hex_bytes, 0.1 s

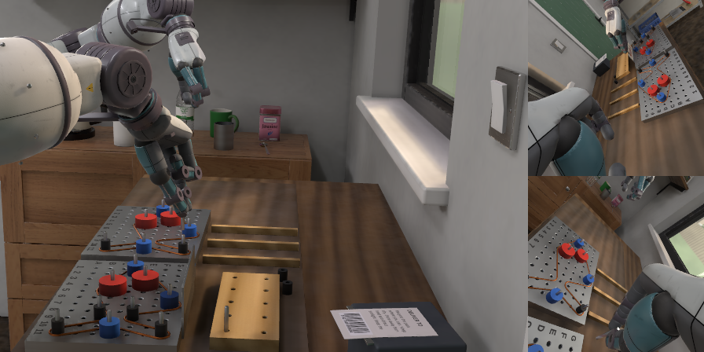R -114 322 1055, 32 95 -1, 29 -8 95, 0, tips 21 47 153, 25 68 155, 9 56 78. L -144 249 1536, 20 98 3, -36 4 93, 23, tips 24 -28 133, 25 -88 136, 9 -54 93. Camera 463, 1 25 97, 100 -4 0

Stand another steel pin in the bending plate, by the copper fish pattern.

8EE89C7E47FB7FA7DFFFF8008008008008008008008008008007FF800800800800CDC800800800800800800800800800
